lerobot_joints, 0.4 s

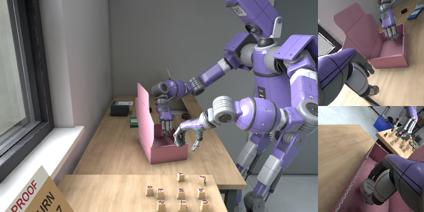R joints 64 22 -38 73 72 -78 -63, 536 -80 65, 5 0 -100, 5 100 0, 40, tips 15 17 124, 21 73 125, 4 73 125, -13 67 121. L joints 65 47 -38 83 88 -63 -43, 560 218 142, 8 -13 -99, -53 84 -15, 32, tips 15 -23 125, 21 -70 126, 4 -70 125, -12 -71 122. Torso joints 470. Base. Camera 945 968 569, -32 -90 -31, -95 33 2
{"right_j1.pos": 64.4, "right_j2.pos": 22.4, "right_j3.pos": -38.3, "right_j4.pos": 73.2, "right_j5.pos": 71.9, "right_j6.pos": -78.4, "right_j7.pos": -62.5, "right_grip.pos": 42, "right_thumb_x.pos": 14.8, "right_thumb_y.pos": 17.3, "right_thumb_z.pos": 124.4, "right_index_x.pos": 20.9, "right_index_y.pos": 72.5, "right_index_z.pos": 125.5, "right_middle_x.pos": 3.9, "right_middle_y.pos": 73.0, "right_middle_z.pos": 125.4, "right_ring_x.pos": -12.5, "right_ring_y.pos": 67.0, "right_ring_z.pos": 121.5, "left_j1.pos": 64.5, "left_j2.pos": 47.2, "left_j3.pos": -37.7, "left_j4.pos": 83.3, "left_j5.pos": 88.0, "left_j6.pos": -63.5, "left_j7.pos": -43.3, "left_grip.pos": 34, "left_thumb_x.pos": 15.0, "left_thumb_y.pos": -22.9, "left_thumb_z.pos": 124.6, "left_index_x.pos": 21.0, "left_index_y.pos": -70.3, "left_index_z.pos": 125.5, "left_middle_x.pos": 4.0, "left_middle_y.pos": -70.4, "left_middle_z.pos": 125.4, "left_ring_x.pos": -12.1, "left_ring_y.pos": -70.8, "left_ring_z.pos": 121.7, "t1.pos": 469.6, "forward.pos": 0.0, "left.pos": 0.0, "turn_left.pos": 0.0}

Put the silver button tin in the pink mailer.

{"right_j1.pos": 62.0, "right_j2.pos": 20.5, "right_j3.pos": -38.9, "right_j4.pos": 66.9, "right_j5.pos": 71.0, "right_j6.pos": -73.8, "right_j7.pos": -68.4, "right_grip.pos": 27, "right_thumb_x.pos": 16.0, "right_thumb_y.pos": 24.2, "right_thumb_z.pos": 123.4, "right_index_x.pos": 20.5, "right_index_y.pos": 67.6, "right_index_z.pos": 124.3, "right_middle_x.pos": 3.8, "right_middle_y.pos": 69.9, "right_middle_z.pos": 124.3, "right_ring_x.pos": -12.5, "right_ring_y.pos": 67.5, "right_ring_z.pos": 121.5, "left_j1.pos": 64.5, "left_j2.pos": 47.1, "left_j3.pos": -37.7, "left_j4.pos": 83.3, "left_j5.pos": 88.1, "left_j6.pos": -63.5, "left_j7.pos": -43.3, "left_grip.pos": 34, "left_thumb_x.pos": 15.2, "left_thumb_y.pos": -22.7, "left_thumb_z.pos": 124.1, "left_index_x.pos": 21.0, "left_index_y.pos": -70.0, "left_index_z.pos": 125.1, "left_middle_x.pos": 4.1, "left_middle_y.pos": -69.9, "left_middle_z.pos": 125.0, "left_ring_x.pos": -12.2, "left_ring_y.pos": -70.7, "left_ring_z.pos": 121.7, "t1.pos": 469.7, "forward.pos": 0.1, "left.pos": 0.0, "turn_left.pos": 0.0}
